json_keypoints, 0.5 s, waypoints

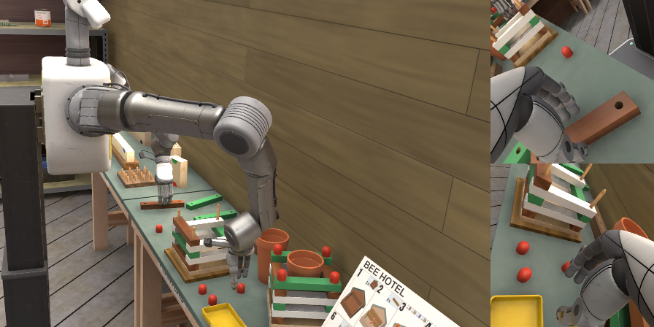R 444 -294 113, 0 0 -100, 42 91 0, 41, tips 14 22 134, 25 79 135, 7 79 135, -11 80 132. L 393 483 37, 0 0 -100, 5 100 0, 41, tips 14 -22 134, 25 -79 136, 6 -79 135, -12 -79 131. Camera -37 -1546 926, 34 88 -33, 94 -34 7
{"right": {"points": [443.8, -293.7, 233.4, 430.8, -321.8, 113.5, 456.3, -266.2, 113.3], "thumb": [13.9, 22.1, 134.1], "index": [25.0, 79.5, 135.5], "middle": [6.8, 79.4, 135.4], "ring": [-11.4, 79.9, 131.7]}, "left": {"points": [393.1, 483.8, 156.8, 395.0, 513.8, 36.7, 391.7, 453.0, 36.9], "thumb": [13.9, -22.2, 134.0], "index": [24.8, -79.4, 135.6], "middle": [6.5, -79.2, 135.2], "ring": [-11.5, -79.4, 131.3]}}

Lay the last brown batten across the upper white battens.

{"right": {"points": [444.0, -293.5, 233.5, 430.9, -321.7, 113.6, 456.4, -266.1, 113.4], "thumb": [14.2, 22.1, 134.1], "index": [25.0, 79.4, 135.5], "middle": [6.8, 79.6, 135.4]}, "left": {"points": [392.6, 483.9, 137.5, 394.6, 514.0, 17.4, 391.3, 453.2, 17.6], "thumb": [13.9, -21.9, 134.0], "index": [24.8, -79.9, 135.6], "middle": [6.4, -79.6, 135.2], "ring": [-11.5, -78.7, 131.3]}}
